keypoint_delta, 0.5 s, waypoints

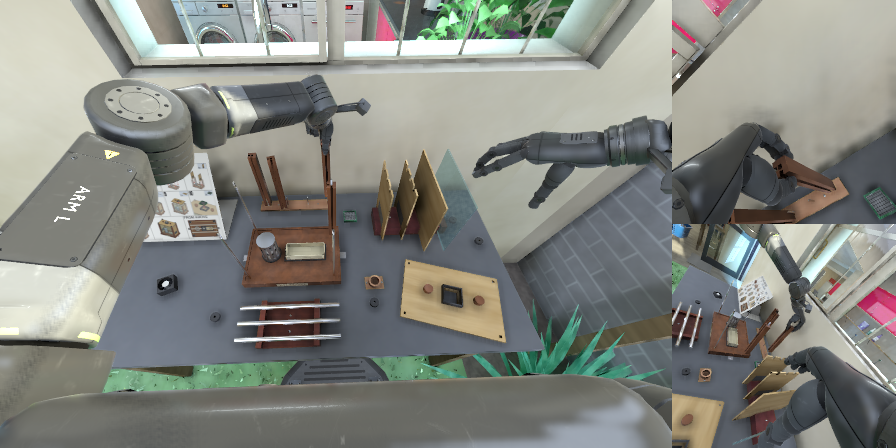R 330 336 330, -17 98 12, -82 -21 53, 96, tips 15 -12 123, 21 106 124, 4 106 125, -13 107 122, -28 104 102. L -32 440 601, -1 100 4, 4 4 -100, 19, tips 14 -28 124, 24 -62 126, 6 -63 125, -10 -42 56, -22 -42 51. Base. Head -2 54. Camera 710, 0 81 58, 100 0 0

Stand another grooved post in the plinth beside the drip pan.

R500500500t500500500r500500500 L571395388491500517519501481t502487497i499508498m500504499r500500500l500500500 B500500500 E500500
